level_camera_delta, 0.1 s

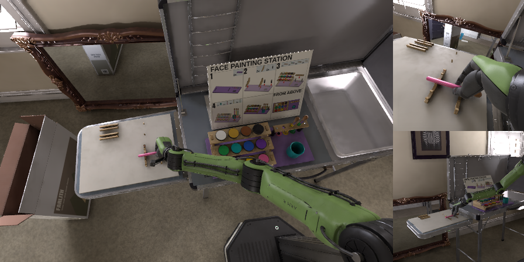R -201 924 311, -41 91 -7, -17 0 99, 0, tips 15 35 125, 16 56 126, 7 44 71, -10 40 63. Base. Camera 1691, -2 91 41, 100 2 0

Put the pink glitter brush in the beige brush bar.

R499496501500500500501t502519493i503483493m500500498r500500498 B500500500
